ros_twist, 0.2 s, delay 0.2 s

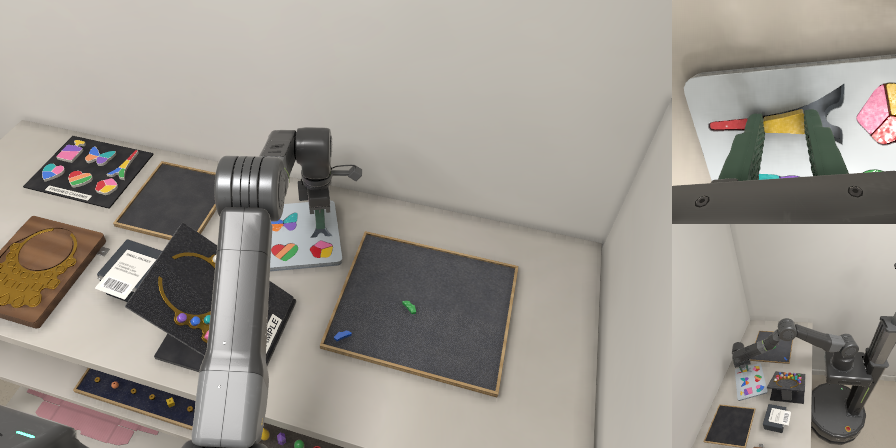R 768 100 30, 1 -1 -100, -93 -38 -1, 31. Base. Camera -178 -249 1084, 65 21 -73, 29 -96 -2

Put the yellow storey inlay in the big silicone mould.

twist: {linear: {x: 0.002, y: 0.000, z: 0.002}, angular: {x: 0.00, y: 0.00, z: 0.00}}
gripper: {position: 0.027}
cmd_vel: {linear: {x: 0.000, y: 0.000}, angular: {z: 0.00}}
